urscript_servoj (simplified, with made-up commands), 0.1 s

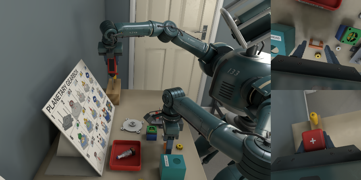R joints 119 2 -133 37 -67 106 -67, 597 -223 223, -5 -49 -87, -100 7 1, 42. L joints 92 50 -91 120 -89 91 -116, 386 181 38, 0 1 -100, -10 -99 -1, 60. Torso joints 313. Base. Camera 577 743 576, -9 -88 -47, -100 9 3
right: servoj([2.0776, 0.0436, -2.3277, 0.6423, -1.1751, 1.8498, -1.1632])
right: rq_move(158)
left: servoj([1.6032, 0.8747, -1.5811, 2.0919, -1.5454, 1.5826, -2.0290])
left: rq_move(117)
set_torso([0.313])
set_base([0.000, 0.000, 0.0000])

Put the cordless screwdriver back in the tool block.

right: servoj([2.0609, 0.0696, -2.3242, 0.7176, -1.1806, 1.8040, -1.1069])
right: rq_move(181)
left: servoj([1.5854, 0.8753, -1.5911, 2.0947, -1.5681, 1.5667, -2.0266])
set_base([0.000, 0.000, 0.0001])
